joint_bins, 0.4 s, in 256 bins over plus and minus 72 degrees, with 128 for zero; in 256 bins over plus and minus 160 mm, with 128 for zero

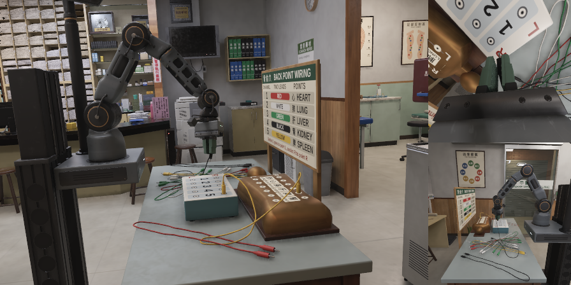R joints 8 23 118 -24 43 -49, 443 -107 165, -6 -27 -96, -86 50 -9, 10. Torso joints 546. Base. Camera 323 -1284 390, 11 98 -16, 99 -12 -6

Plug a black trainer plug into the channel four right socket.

158 124 127 178 116 97 0 128 128 128 128
